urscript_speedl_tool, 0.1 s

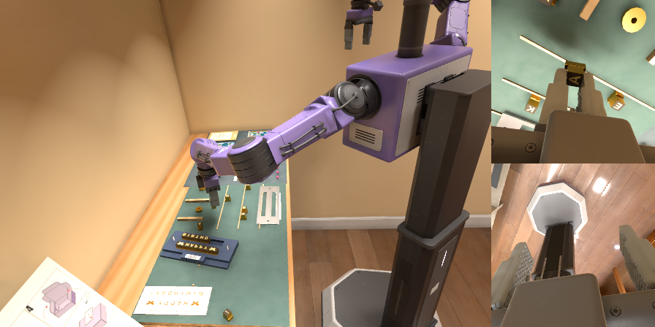R 414 231 1244, 0 100 0, 83 0 55, 94. L -184 643 863, 0 100 1, -26 -1 97, 15. Base. Camera 729, -6 50 86, 99 11 0

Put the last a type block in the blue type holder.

speedl(in_tool([0.000, 0.000, 0.000, 0.00, 0.00, 0.00]), a=5) # right
rq_move(0) # right
speedl(in_tool([0.034, -0.233, 0.000, 0.03, 0.01, 0.94]), a=5) # left
rq_move(255) # left
set_base([0.000, 0.000, 0.00])
